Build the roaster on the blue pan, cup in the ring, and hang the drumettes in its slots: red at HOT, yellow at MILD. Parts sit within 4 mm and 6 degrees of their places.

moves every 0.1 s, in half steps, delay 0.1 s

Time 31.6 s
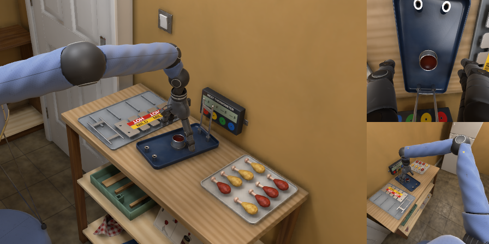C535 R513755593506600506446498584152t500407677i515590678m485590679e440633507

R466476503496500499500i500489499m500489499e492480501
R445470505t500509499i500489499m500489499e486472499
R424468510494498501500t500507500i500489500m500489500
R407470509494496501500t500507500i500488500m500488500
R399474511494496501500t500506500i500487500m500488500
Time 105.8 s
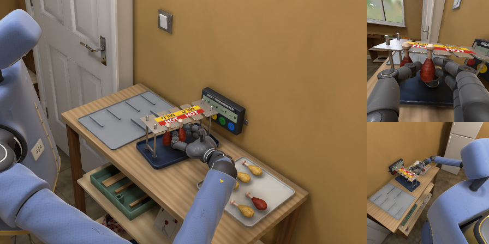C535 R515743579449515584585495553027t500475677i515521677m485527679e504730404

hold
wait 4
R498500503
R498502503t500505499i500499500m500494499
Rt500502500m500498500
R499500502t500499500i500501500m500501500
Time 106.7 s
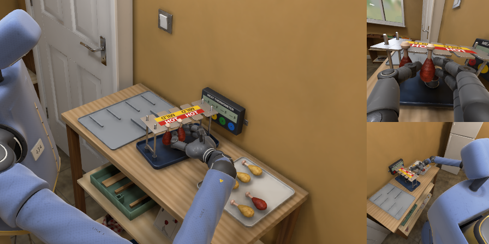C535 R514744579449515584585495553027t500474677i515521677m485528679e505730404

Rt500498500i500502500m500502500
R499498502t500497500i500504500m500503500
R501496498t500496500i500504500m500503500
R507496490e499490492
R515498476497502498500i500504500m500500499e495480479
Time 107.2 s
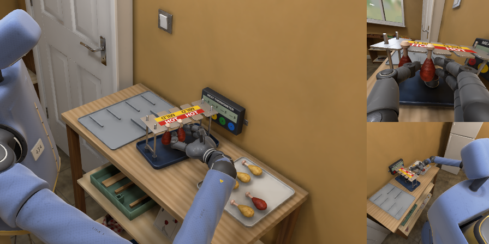C535 R515743579449515584585495553035t500470677i515525677m485531679e504729404

R525498461494504495500t500498499i500505500e492470467
R537496445485508489500i500505501
R548494436477510484500t500499500
R559492429468514479500
R567492427462516478500
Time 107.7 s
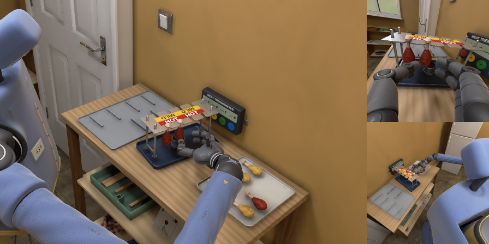C535 R525744565456530585588494548040t500468677i515530678m485531678e502714393

R573490429458516477500e502380480
R578494433456514476500e508374496
R582496438455512477500e512380518
R585498440455510480500e515386533
R585500443452506481500e521388552
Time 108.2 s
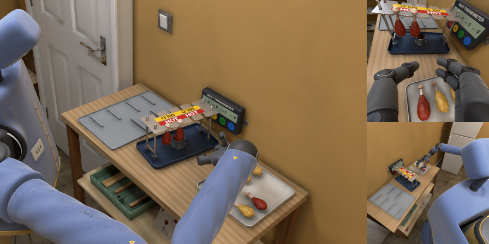C535 R547743545476566571592492538040t500468677i515530678m485531678e504684393

R585504443451502479500e523386571
R583506446450496481500e525386589
R580510447447492481500e524392604
R574514452448488480500e525402619
R565516458448484480500e518400629
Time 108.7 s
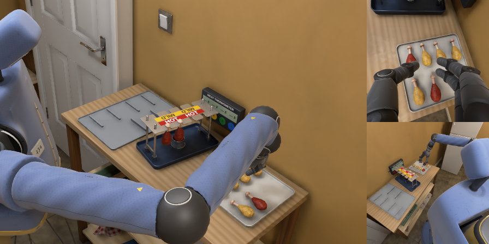C535 R570746528488592537590494543040t500468677i515530678m485531678e509656414

R550522465452482481500e507398631
R537522472458482482500e498408619
R524518480471486486500e499444588
R515512489480490490500
R506508495
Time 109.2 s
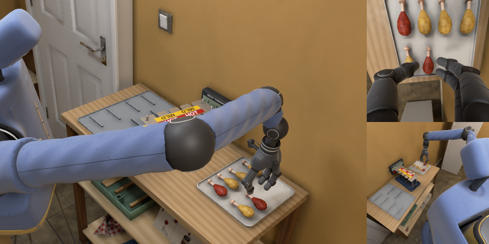C535 R581752518499600503582499557040t500468677i515530678m485531678e509638438

hold
hold
hold
hold
hold
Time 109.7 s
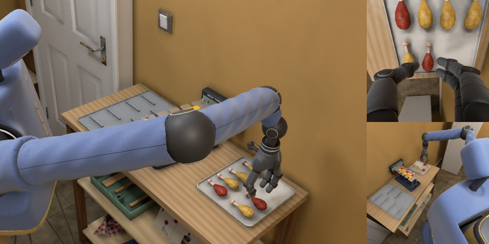C535 R582752518500600500581500558040t500468677i515530678m485531678e510637439

hold
R498510503
R498524506500498500500
R497538508
R498544506
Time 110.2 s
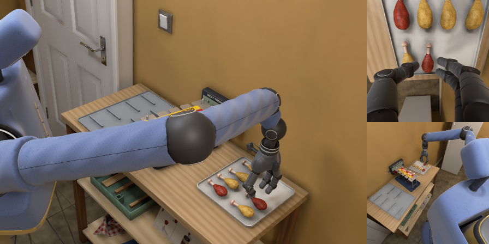C535 R582756518500600500581500559040t500468677i515530678m485531678e511640440

R498544503
R499538502t500499500i500502500m500502500
R498524499e506516505
R500512497
Rt500499500
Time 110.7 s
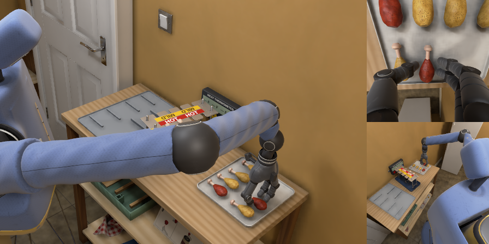C535 R582766518500600500581500559042t500467677i515532678m485532678e513645440

R498502499
Rt500502500i500497500m500497500
Rt500504499i500497499
Rt500508498i500494499m500495499
Rt500511497i500493498m500493498
hold
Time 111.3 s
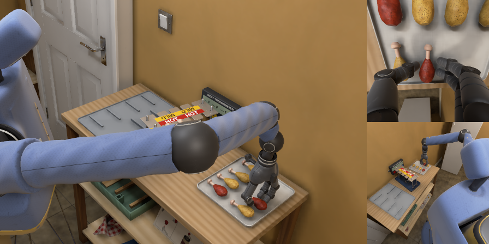C535 R583767518500600500581500559034t500472676i515528677m485529677e513645440

R497500500t500495502i500502501m500500501
Rt500495502i500500502m500502501
Ri500499502
Rt500498501i500496501
Ri500495500
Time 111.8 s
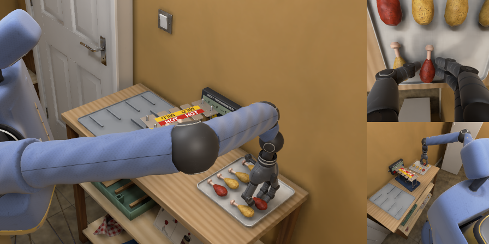C535 R583766518500600500581500559034t500472676i515526678m485530678e513645440

Ri500494500
Ri500494500
Ri500495500
Ri500494500
Ri500494500
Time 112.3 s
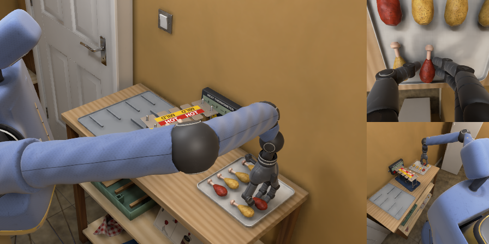C535 R583766518500600500581500559031t500472676i515519678m485530678e513645440

Ri500494500
Ri500494500
Rt500500501i500499499
Rt500504499i500498499m500497500
Rt500508498i500496498m500494499
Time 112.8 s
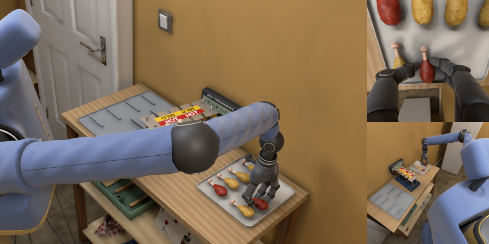C535 R583766518500600500581500559028t500472677i515513678m485531678e513645440

Rt500510497i500493497m500493498
Rt500508497
Rt500508498i500492498m500493499
Ri500493498
Rm500494499
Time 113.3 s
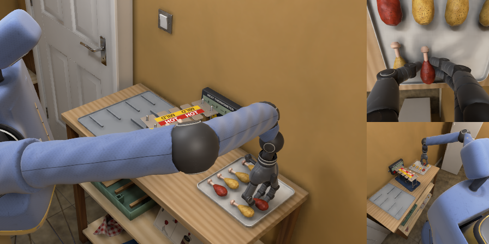C535 R583767518500600500581500559023t500475676i515512678m485528677e513645440

Rt500508498
R497494500
R497484500
R496464502503500500500t500507498m500495499
R494448505508502503500t500506498i500495498m500496499
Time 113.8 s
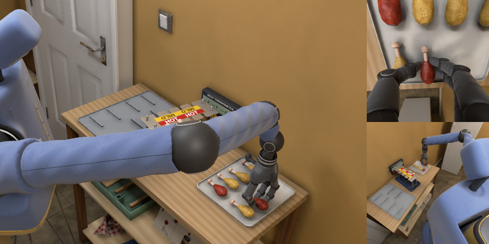C535 R583765518500600500581500559022t500475676i515512678m485527677e512644439

R488438513519508508500
R480438520528512513500e491508444
R469444532537514517500e492528425
R458452544545516520500t500507498i500494498m500495499e494552409
R447462556548516522500t500508498i500493498m500494499
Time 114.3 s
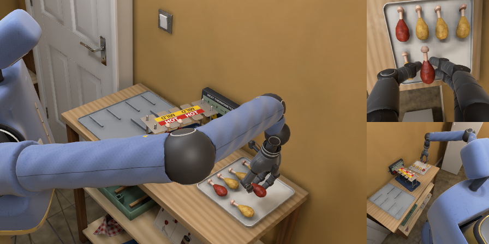C535 R577750524491597524586495550022t500475676i515512678m485527677e509647422

R439468564547512524500t500509497
R434474571547508524500i500492497
R431478576547506524500
R428484576545502527500t500509497e499612450
R430488577542500528500e501610468
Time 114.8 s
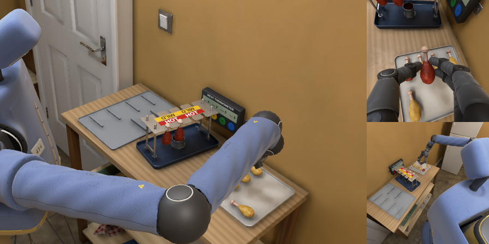C535 R561743543477576561591495540022t500475676i515512678m485527678e508671403

R428492579541496529500e504620481
R430496580540494534500e507626497
R430500583538490537500
R433502583536488538500
R441506576533488536500
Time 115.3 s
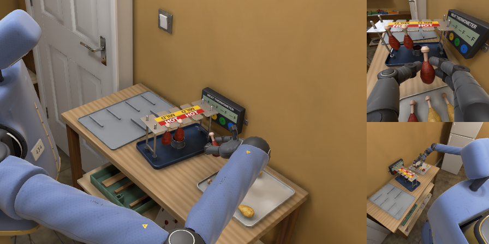C535 R542741565456542579589507545021t500475676i515512678m485527678e510701405

R448504566529490535500
R462502549520492527500
R475502531513494517500
R487498518507498507500
R493500507
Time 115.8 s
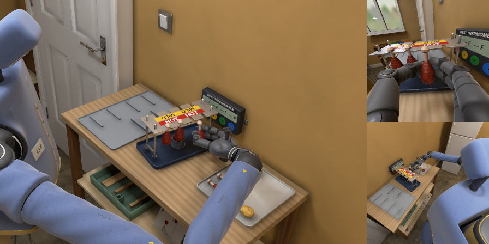C535 R532741578443516581582518554021t500475676i515512678m485527678e511721413

R498498503502500501500
Rt500508498i500494498m500495499
Rt500506498i500495498m500496499
hold
hold
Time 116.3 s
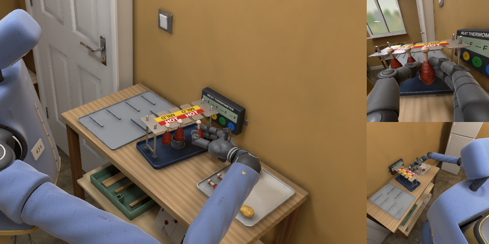C535 R532741578443514581582518554022t500475676i515512678m485527678e511722413

R493498507
R491498513501498498500
R486498522e505496514
R483498527503498500500
R481498526
R482500524
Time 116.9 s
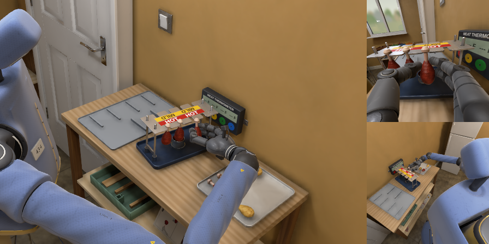C535 R529741583442513580581517556022t500475676i515512678m485527678e512723417

R485498521
R486500519
R489500515
R493498510
hold
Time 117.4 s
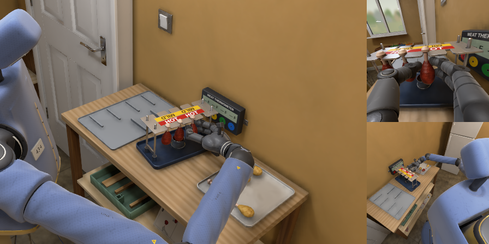C535 R526742587442513581581517556022t500475676i515512678m485527678e512725419

R499498502
hold
hold
R497498500500498500500
hold
R498498503
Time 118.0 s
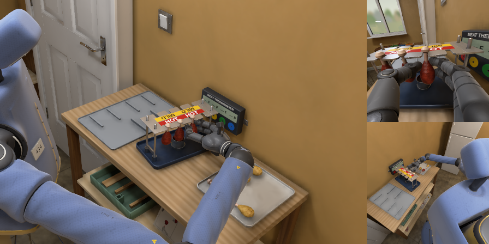C535 R526742587442513580581517556022t500475676i515512678m485527678e512724419

hold
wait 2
R496500502t500505499i500496499m500497499
Rt500502500i500499500m500499500
R499500502t500499500i500501500m500501500
Rt500498500i500502500m500502500
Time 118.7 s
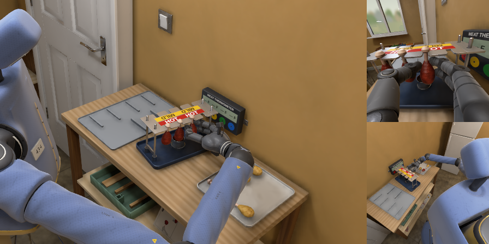C535 R526742587442513580581517556023t500474677i515512678m485527678e512725420

Rt500497500i500503500m500504500
R502498497t500496500i500505500m500505500
R507496490500500497500t500495500i500514500m500505500
R516496477497502493500t500498500i500514500m500501500
R521498464494504488500t500499500i500512500
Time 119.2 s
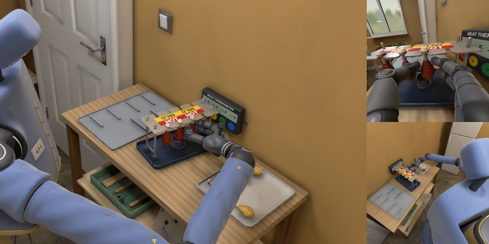C535 R528742586442514580581516556035t500469677i515521678m485532678e512723418

R523498450486506478500m500498500e497430456
R525496441481510469500t500499500m500498500e494404444
R523496433473512459500
R520500428468512455500
R520502424463512456500
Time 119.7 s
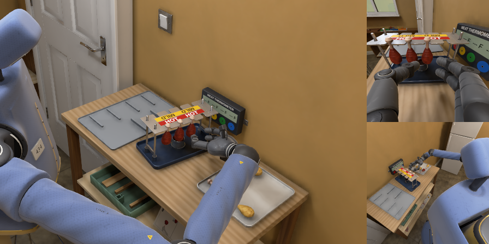C535 R535743570456541580588502547039t500468677i515530678m485530678e509699403

R521506419459510458500e482376463
R523508420455506460500e485368489
R523510423450502464500e492372511
R522512432446498469500
R520512441445494473500
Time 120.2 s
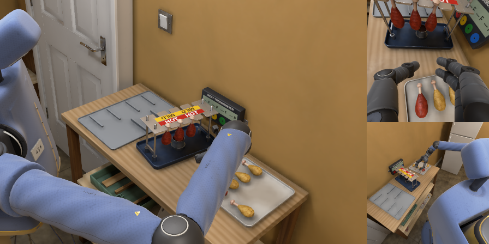C535 R542746547482579558589487544039t500468677i515530678m485530678e506667401

R518514451445488477500
R514516463444486479500
R512516477447484481500e514406624
R508514486453484483500e506406625
R503510492465486487500e500424606
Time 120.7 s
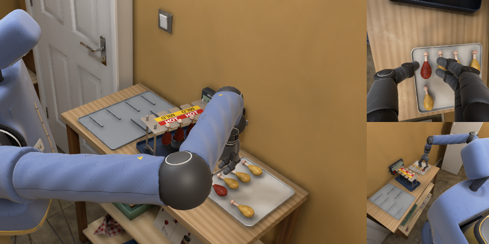C535 R548751534495599515581495559039t500468677i515530678m485530678e508642426

R502508497476490492500e498448578
R500506500488496496500e500476544
hold
R496498502498500499500
hold
